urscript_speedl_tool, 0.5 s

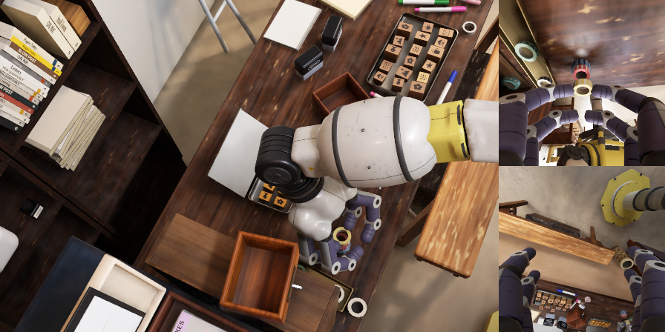R 716 1078 582, -17 98 2, -9 0 -100, 202, tips 29 -117 235, 29 116 235, -29 116 235, -29 -116 235. L 87 1200 307, 42 87 -27, 57 -2 82, 32, tips 29 30 211, 29 -27 211, -29 -19 208, -29 18 208. Camera 1279, -11 92 39, 99 12 0

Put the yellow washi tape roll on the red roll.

speedl(in_tool([0.000, 0.000, 0.000, 0.00, 0.00, 0.00]), a=5) # right
rq_move(0) # right
set_thumb([0.000, 0.000, 0.000]) # right
set_index([0.000, 0.000, 0.000]) # right
set_middle([0.000, 0.000, 0.000]) # right
set_ring([0.000, 0.000, 0.000]) # right
speedl(in_tool([0.005, -0.005, 0.010, 0.00, 0.00, 0.00]), a=5) # left
rq_move(234) # left
set_thumb([0.000, 0.004, 0.002]) # left
set_index([0.000, -0.004, 0.002]) # left
set_middle([0.000, -0.005, 0.001]) # left
set_ring([0.000, 0.005, 0.001]) # left
